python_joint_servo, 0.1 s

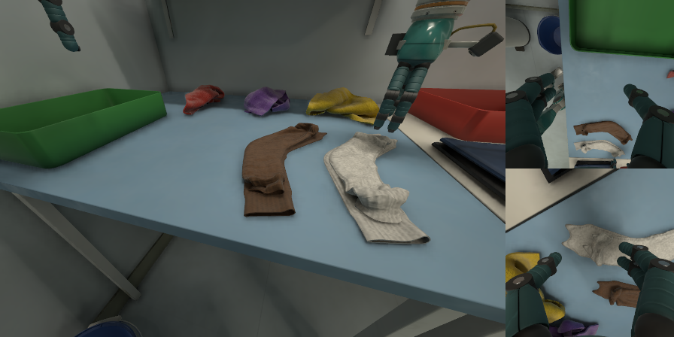R joints 78 103 -68 116 -84 71 90, 410 -410 63, 0 0 -100, -55 83 0, 82, tips 0 -50 146, 12 49 147, -12 49 147. L joints 105 57 -60 91 -86 101 24, 541 160 185, 0 -1 -100, 83 -55 1, 100, tips 0 59 146, 12 -58 147, -12 -58 147. Torso joints 410. Base. Head -20 35. Camera 182 -30 175, 77 -28 -58, -34 -94 0
right.servo_j([1.366, 1.799, -1.188, 2.029, -1.463, 1.240, 1.574])
right.gripper.move(0.082)
right.move_thumb(0.000, -0.050, 0.146)
right.move_index(0.012, 0.049, 0.147)
right.move_middle(-0.012, 0.049, 0.147)
left.servo_j([1.831, 1.004, -1.051, 1.594, -1.509, 1.769, 0.425])
left.gripper.move(0.100)
left.move_thumb(0.000, 0.059, 0.146)
left.move_index(0.012, -0.058, 0.147)
left.move_middle(-0.012, -0.058, 0.147)
torso.move(0.410)
base.move(0.000, 0.000, 0.000)
head.move(-0.349, 0.619)

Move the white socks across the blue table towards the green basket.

right.servo_j([1.354, 1.795, -1.187, 2.018, -1.455, 1.228, 1.710])
left.servo_j([1.826, 1.023, -1.055, 1.532, -1.525, 1.772, 0.332])
